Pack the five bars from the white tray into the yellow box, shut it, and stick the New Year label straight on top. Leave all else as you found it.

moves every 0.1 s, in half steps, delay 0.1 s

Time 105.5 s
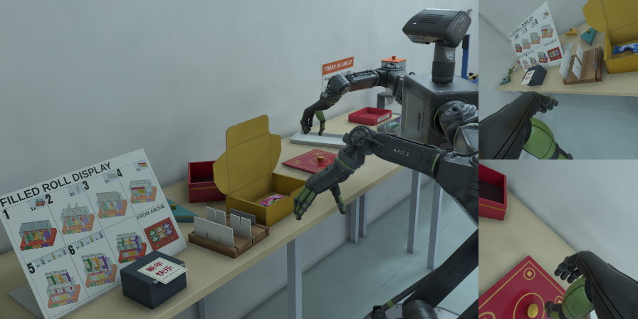C520 R571657741500600500418500558047t515516624i521578626m504578625r488578622l472580610e659612764 L543654551500600500600500498096t515512623i521394624m504394625r487393622l472396602e625613499

R595516597500496500500e650536448
R596516600503496499500e632526437
R594518599501494498500
R595518597501494498500
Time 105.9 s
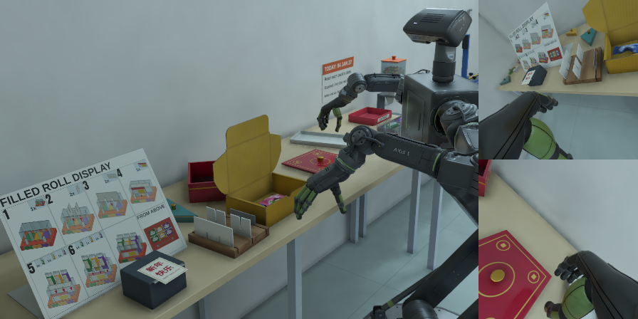C520 R592661762500600500416500555047t515516624i521578626m504578625r488578622l472580610e688618752 L543653551500600500600500498096t515512623i521394624m504394625r487393622l472396602e625613499

R595516597e576504439
R594516596502496501500e556506447
R590516594500494500500e542506458
R581514586501494498500e524506474
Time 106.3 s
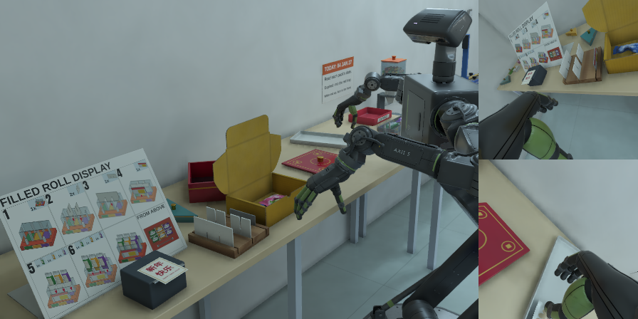C520 R609664780499600500415500553047t515516624i521578626m504578625r488578622l472580610e700618742 L543653551500600500600500498096t515512623i521394624m504394625r487393622l472396602e625613499

R567510572
R545508549
R525504527502498501500
R510500511
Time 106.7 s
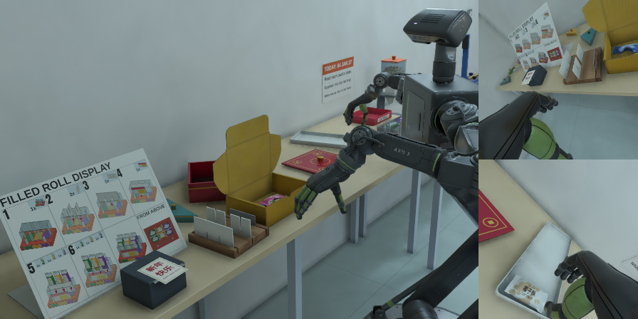C520 R622667794500600500414500551047t515516624i521578626m504578625r488578622l472580610e704619738 L543653551500600500600500498096t515512623i521394624m504394625r487393622l472396602e625613499

R503500504501500498500
hold
hold
hold
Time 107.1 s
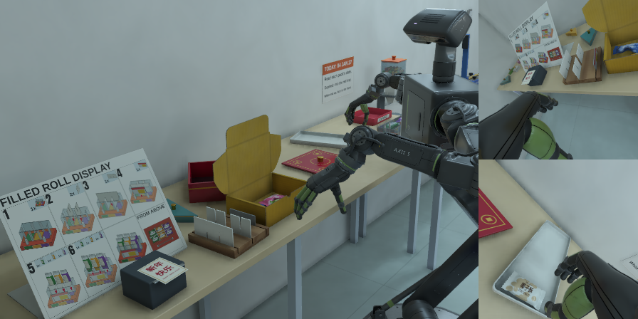C520 R623667795500600500414500550047t515516624i521578626m504578625r488578622l472580610e704620737 L543653551500600500600500498096t515512623i521394624m504394625r487393622l472396602e625613499

hold
R497498496
R494500495
hold
hold
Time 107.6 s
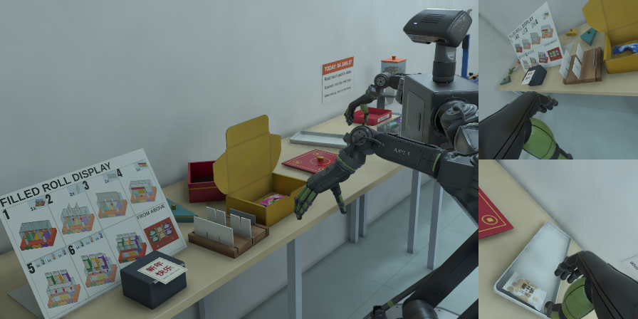C520 R623667794500600500414500550047t515516624i521578626m504578625r488578622l472580610e704620738 L543653551500600500600500498096t515512623i521394624m504394625r487393622l472396602e625613499

hold
R490512493
R480530486501500503500
R470548479
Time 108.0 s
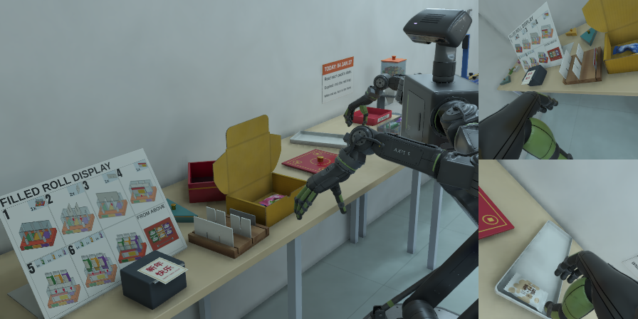C520 R621670793499600500414499550047t515516624i521578626m504578625r488578622l472580610e704620738 L543653551500600500600500498096t515512623i521394624m504394625r487393622l472396602e625613499

R469558476501500503500
R476554482
R485544490e494496508
R486530502e489492514
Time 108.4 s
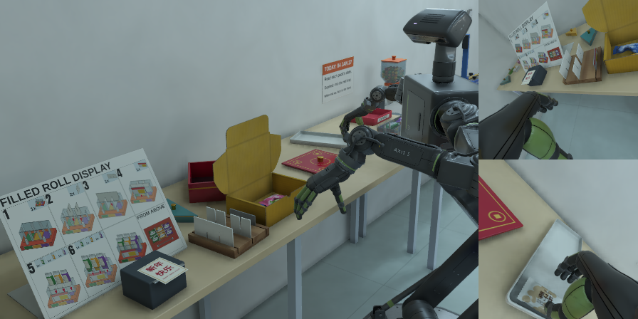C520 R616682789498600501414498550047t515516624i521578626m504578625r488578622l472580610e702623739 L543653551500600500600500498096t515512623i521394624m504394625r487393622l472396602e625613499

R482518509e486498515
R479508512
R480504510t500501500
R488504506
